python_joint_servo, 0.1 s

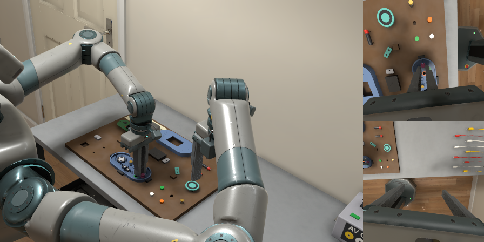R joints 123 66 -91 119 -63 108 -123, 443 -367 278, 0 0 -100, 0 -100 0, 128. L joints 98 23 -102 117 -88 79 14, 492 42 33, 0 0 -100, -98 -19 0, 14. Torso joints 593. Base. Camera -91 -901 945, 52 66 -54, 81 -58 6
right.servo_j([2.145, 1.143, -1.590, 2.073, -1.106, 1.886, -2.139])
right.gripper.move(0.128)
left.servo_j([1.711, 0.397, -1.783, 2.043, -1.529, 1.371, 0.247])
left.gripper.move(0.014)
torso.move(0.593)
base.move(0.000, 0.000, 0.000)

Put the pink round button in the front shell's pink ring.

left.servo_j([1.714, 0.397, -1.781, 2.042, -1.524, 1.373, 0.247])
left.gripper.move(0.016)
